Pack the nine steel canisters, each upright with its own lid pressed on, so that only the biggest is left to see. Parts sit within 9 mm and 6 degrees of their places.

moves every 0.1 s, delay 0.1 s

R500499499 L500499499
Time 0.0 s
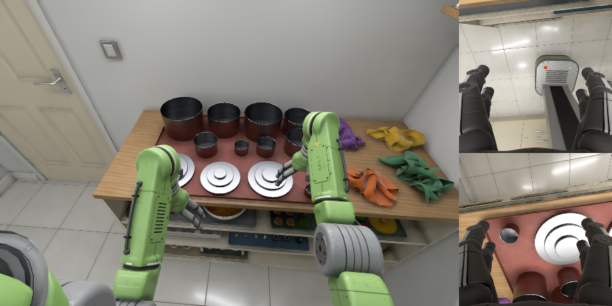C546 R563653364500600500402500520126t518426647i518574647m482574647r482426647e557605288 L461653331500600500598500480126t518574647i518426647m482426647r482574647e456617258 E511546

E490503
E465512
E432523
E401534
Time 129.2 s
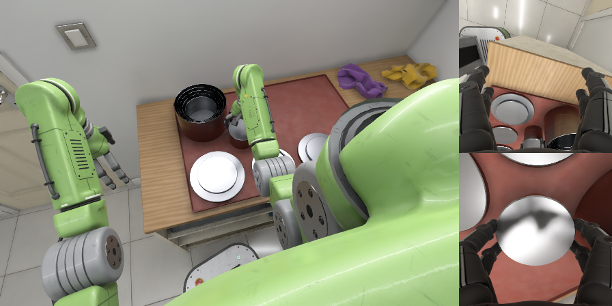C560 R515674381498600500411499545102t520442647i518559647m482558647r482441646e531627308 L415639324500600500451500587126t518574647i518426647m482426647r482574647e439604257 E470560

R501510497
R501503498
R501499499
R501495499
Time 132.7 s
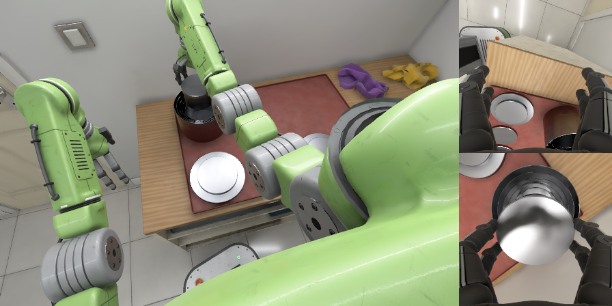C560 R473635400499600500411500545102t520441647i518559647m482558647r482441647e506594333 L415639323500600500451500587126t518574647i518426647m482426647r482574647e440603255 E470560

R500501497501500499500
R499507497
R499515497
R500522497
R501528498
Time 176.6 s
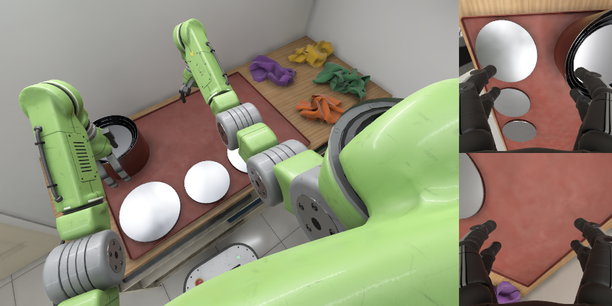C560 R475654396500600500403500526106t518439647i518560647m482560647r482439647e509607328 L417640323500600499450501587106t518561647i518439647m482439647r482561647e441605254 E470560

R509507482500482500500t500502500i500501500m500499500r500499500 L512506496t500500501i500501500m500501500r500499500
R510507482500482500500t500497501i500494501m500493501r500506501 L514507495500498500500t500499501i500512501m500512501r500488501
R510507482500482500500t500497500i500498500m500499500r500501500 L515507495t500503500i500501500m500501500r500499500
R509507482500482500500t500499500i500500499r500499500 L515508495500498500500t500499499i500501500m500501500r500499500
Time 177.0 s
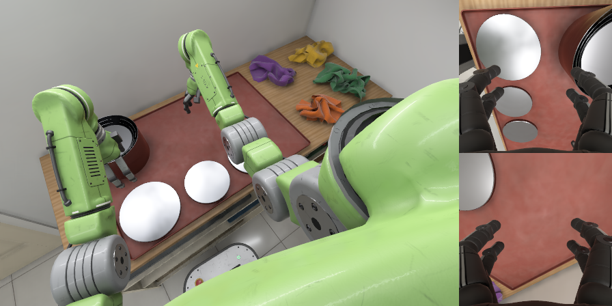C560 R478657390500600500400500503100t518442647i518558647m482557647r482442647e512612322 L422643322500600499448501586099t518559648i518444647m482444647r482556647e443607253 E470560

R509507482499481500500t500507499i500494500m500494500r500505500 L517509495t500498499i500496499m500496499r500504499
R509507482499481499500t500503499i500500499m500501499r500500499 L518510495500498500500
R509508482500482499500t500504500i500495500m500496500r500504500 L519509495501498500500
R508508482500482500500t500499500i500503500m500504500r500498500 L519509495500498499500
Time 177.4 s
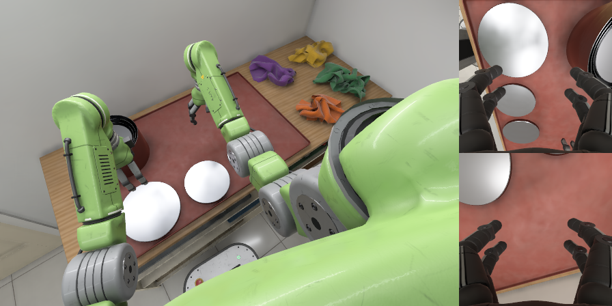C560 R482660383500600500403500475092t518445647i518553647m482552647r482446647e515616316 L429647320500600499446500584096t518557647i518444647m482444647r482556647e446611250 E470560

R509507482500482500500m500503500r500498500 L519509495500498499500
R509507482500482500500 L519510494500497500500
R509508482500482500500 L519510494
R508507482500482500500 L518510495500498500500
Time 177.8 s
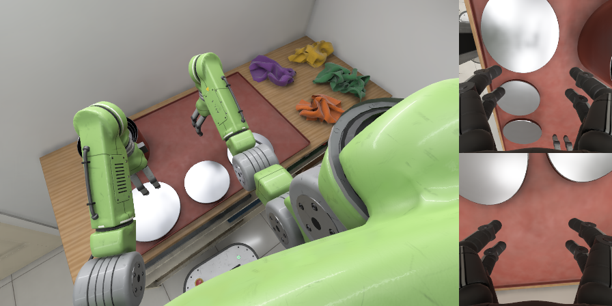C560 R485664376500600501413500450096t518444647i518556647m482556647r482444647e519621309 L437651318500600500443500582097t518556647i518444647m482444647r482556647e448615247 E470560

R509507482499482500500 L518510495500498499500
R509507482499482500500 L518510495500497499500
R509508482500482500500 L518511495500497500500
R508508482500482500500 L518512495501497500500
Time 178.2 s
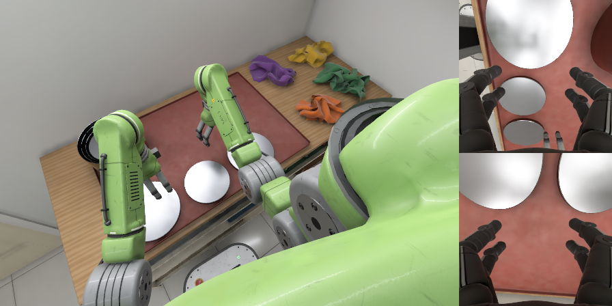C560 R490667368499600500432500426096t518444647i518556647m482556647r482444647e523624299 L446656317500600500440500580097t518556647i518444647m482444647r482556647e451621244 E470560

R509508482500482499500 L517513495501497500500
R509507482500482499500 L515513495
R509507482500482500500 L514515495500499499500
R508507483500482500500 L512517496500499499500
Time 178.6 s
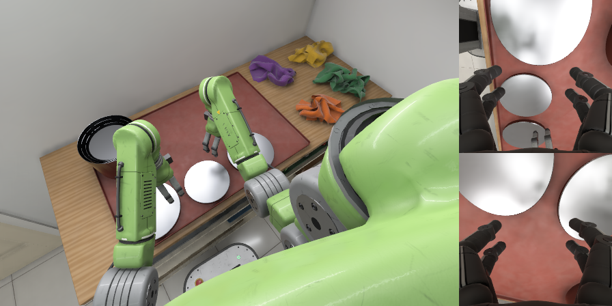C560 R493671361500600500455500411096t518444647i518556647m482556647r482444647e527626292 L452662315500600500437500578097t518556647i518444647m482444647r482556647e453626242 E470560

R508508482500482500500 L511518497500499500500
R509508482500481500500 L510517497
R509507482500481500500 L509516497
R509507482499482500500 L507516497
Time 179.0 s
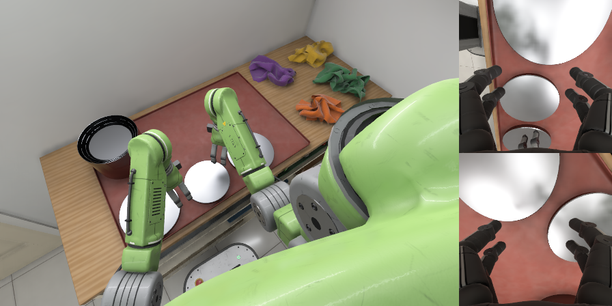C560 R497674354500600500481500402096t518444647i518556647m482556647r482444647e531628284 L457670314500600500436500577097t518556647i518444647m482444647r482556647e454631240 E470560

R509508482500482500500 L504516498
R509508482500482500500 L503515498
R508507482500482500500 L503513498
R508507483500483500500 L502512498
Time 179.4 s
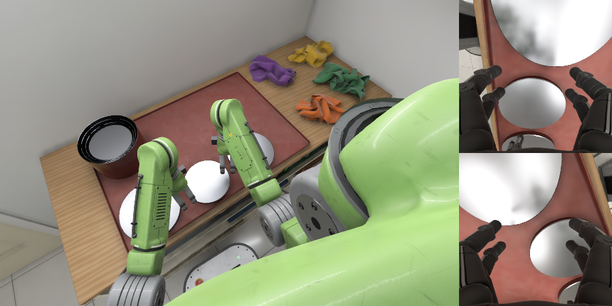C560 R500677347499600500505500400096t518444647i518556647m482556647r482444647e533629279 L459676314500600500436500577097t518556647i518444647m482444647r482556647e454634240 E470560

R507506485500485500500 L501509499
R506505488500488500500 L500506499
R505504490500490500500 L500505499
R504503492500492500500 L500504499
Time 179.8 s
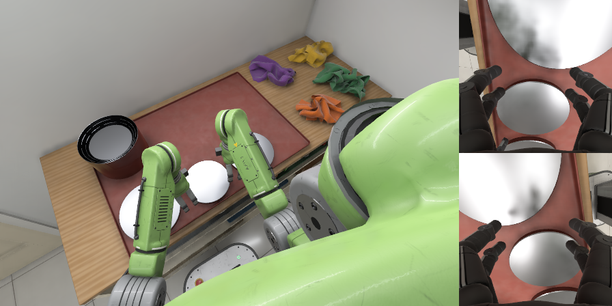C560 R503680341499600500529500404096t518444647i518556647m482556647r482444647e537629271 L459680314500600500436500577097t518556647i518444647m482444647r482556647e454635239 E470560

R502502495 L500502499
R501500497500499499500
L500500499
R500499499500500500500
